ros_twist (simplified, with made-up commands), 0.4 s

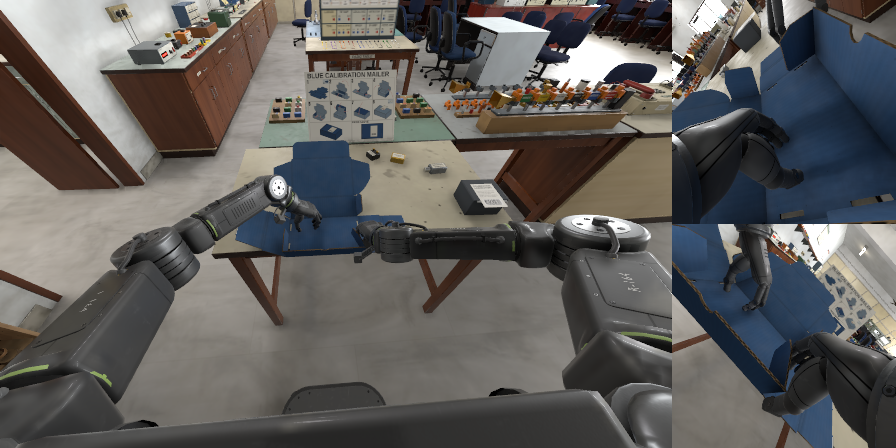R 500 -113 52, 14 3 -99, 97 19 14, 49, tips 13 8 105, 18 71 105, 3 70 105, -10 71 102, -24 72 92. L 601 56 17, -2 9 -100, -27 96 9, 40, tips 13 -13 105, 18 -65 105, 4 -66 105, -11 -66 102, -23 -68 91. Base. Head -4 50. Camera 126 -6 593, 64 -4 -77, -7 -100 0

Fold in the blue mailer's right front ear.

right_twist: {linear: {x: -0.001, y: 0.018, z: -0.002}, angular: {x: -0.02, y: 0.06, z: -0.02}}
right_gripper: {position: 0.033}
right_thumb: {thumb_x: 0.000, thumb_y: 0.025, thumb_z: 0.000}
right_index: {index_x: 0.000, index_y: -0.027, index_z: 0.000}
right_middle: {middle_x: 0.000, middle_y: -0.028, middle_z: 0.000}
right_ring: {ring_x: 0.000, ring_y: -0.028, ring_z: 0.000}
right_little: {little_x: 0.000, little_y: -0.030, little_z: 0.000}
left_twist: {linear: {x: 0.000, y: 0.000, z: 0.000}, angular: {x: 0.00, y: 0.00, z: 0.00}}
left_gripper: {position: 0.045}
left_thumb: {thumb_x: 0.000, thumb_y: 0.000, thumb_z: 0.000}
left_index: {index_x: 0.000, index_y: 0.000, index_z: 0.000}
left_middle: {middle_x: -0.002, middle_y: 0.002, middle_z: -0.002}
left_ring: {ring_x: 0.000, ring_y: 0.000, ring_z: 0.000}
left_little: {little_x: 0.000, little_y: 0.000, little_z: 0.000}
cmd_vel: {linear: {x: 0.000, y: 0.000}, angular: {z: 0.000}}
head: {pan: 0.00, tilt: 0.00}
